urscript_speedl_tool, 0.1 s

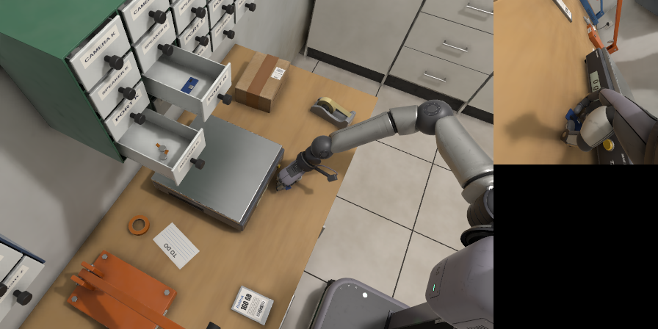R 141 1054 508, -7 99 8, -88 -2 -48, 9, tips 14 23 90, 15 52 91, 5 36 62, -8 34 55. Camera 1052, 1 87 49, 100 -1 0

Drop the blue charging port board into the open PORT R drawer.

speedl(in_tool([0.000, 0.000, 0.000, 0.00, 0.00, 0.00]), a=5)
rq_move(255)
set_thumb([-0.001, 0.016, 0.002])
set_index([0.001, -0.018, -0.003])
set_middle([0.000, 0.000, 0.000])
set_ring([0.000, 0.000, -0.013])
